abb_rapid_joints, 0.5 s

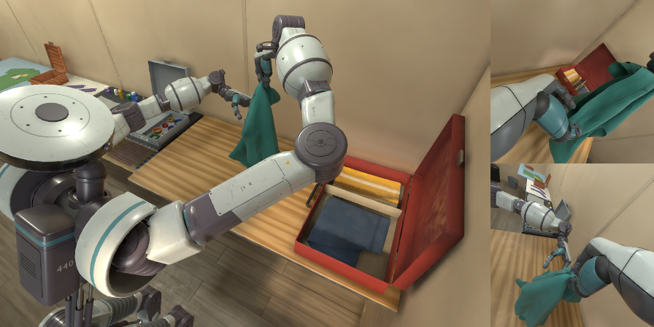R joints 140 42 -88 80 114 -74 -14, 804 -154 520, -1 1 -100, 57 82 0, 0, tips 21 51 151, 25 71 154, 5 65 152. L joints 108 24 -73 57 137 -75 18, 826 -45 321, -74 -59 -32, -67 67 31, 39, tips 22 -28 153, 30 -88 155, 6 -88 154. Torso joints 436. Base. Camera -77 -621 1006, 62 41 -67, 51 -86 -4
T_ROB_R: MoveAbsJ [140.3,42.1,-88.2,80.3,113.6,-73.6,-13.6], vmax, fine, tool0;
T_ROB_R: g_MoveTo 0.0;
T_ROB_R: Set_thumb [20.6,50.8,151.3];
T_ROB_R: Set_index [25.3,70.7,154.2];
T_ROB_R: Set_middle [5.0,64.5,152.1];
T_ROB_L: MoveAbsJ [107.6,23.9,-72.9,57.4,136.5,-75.4,17.7], vmax, fine, tool0;
T_ROB_L: g_MoveTo 39.4;
T_ROB_L: Set_thumb [21.8,-28.3,153.1];
T_ROB_L: Set_index [29.7,-87.8,154.6];
T_ROB_L: Set_middle [5.9,-88.3,154.3];
Set_torso [436.2];
Set_base [0.0,0.0,0.0];

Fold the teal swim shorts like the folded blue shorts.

T_ROB_R: MoveAbsJ [140.3,42.1,-88.2,80.2,113.7,-73.7,-13.7], vmax, fine, tool0;
T_ROB_R: Set_thumb [26.3,81.3,137.0];
T_ROB_R: Set_index [29.0,46.6,143.8];
T_ROB_R: Set_middle [6.2,56.7,148.2];
T_ROB_L: MoveAbsJ [106.7,24.7,-72.8,60.9,135.9,-73.2,19.1], vmax, fine, tool0;
T_ROB_L: g_MoveTo 39.3;
T_ROB_L: Set_thumb [21.6,-28.6,153.0];
T_ROB_L: Set_middle [5.9,-87.8,154.3];
Set_base [0.0,-0.1,0.0];
